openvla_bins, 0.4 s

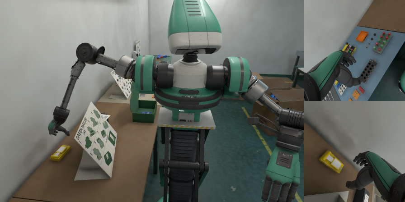R -533 193 1215, 17 65 74, -97 -4 25, 71, tips 15 3 124, 21 89 125, 4 89 125, -12 90 122, -27 90 109. L 347 263 613, 8 85 52, 53 -47 70, 53, tips 15 -13 124, 21 -81 126, 4 -81 125, -13 -81 121, -28 -83 110. Base. Camera 824, 0 -91 -41

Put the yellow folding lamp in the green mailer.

128 131 129 127 128 129 189 128 128 128 128 128 128 128 128 128 128 128 128 128 128 128 128 128 128 128 128 128 142 128 128 128 128 128 128 128 128 128 128 128 128 128 128 128 128 128 128
